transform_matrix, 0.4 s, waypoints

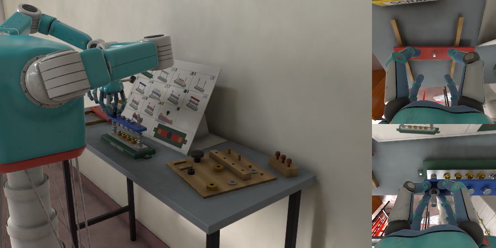R 353 96 106, 0 0 -100, -72 -70 0, 23, tips 0 -17 123, 18 0 123, 0 19 123, -17 0 123. L 438 363 87, 0 0 -100, 63 -77 0, 70, tips 0 42 124, 42 0 123, 0 -42 123, -42 0 124. Base. Camera -266 -1102 506, 59 74 -32, 78 -62 -1
right matrix: 0.696 -0.718 0.004 0.353 -0.718 -0.696 -0.003 0.096 0.004 -0.001 -1.000 0.106; gripper: 0.023; thumb: 0.000 -0.017 0.123; index: 0.018 0.000 0.123; middle: 0.000 0.019 0.123; ring: -0.017 0.000 0.123
left matrix: 0.774 0.633 -0.003 0.438 0.633 -0.774 -0.004 0.363 -0.005 0.002 -1.000 0.087; gripper: 0.070; thumb: 0.000 0.042 0.124; index: 0.042 0.000 0.123; middle: 0.000 -0.042 0.123; ring: -0.042 0.000 0.124
base: 0.000 0.000 0.000

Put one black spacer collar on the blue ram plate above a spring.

right matrix: 0.696 -0.718 0.004 0.353 -0.718 -0.696 -0.003 0.096 0.004 -0.001 -1.000 0.108; gripper: 0.026; thumb: 0.000 -0.020 0.123; index: 0.019 0.000 0.123; middle: 0.000 0.020 0.123; ring: -0.021 0.000 0.123
left index: 0.043 0.000 0.123
